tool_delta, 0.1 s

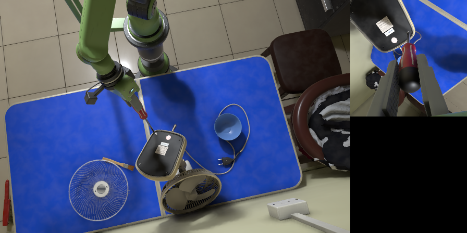R -114 800 181, 31 88 -37, -72 47 50, 24. Camera 1193, 0 98 19, 100 0 0

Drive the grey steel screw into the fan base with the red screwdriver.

R500498500498500438476
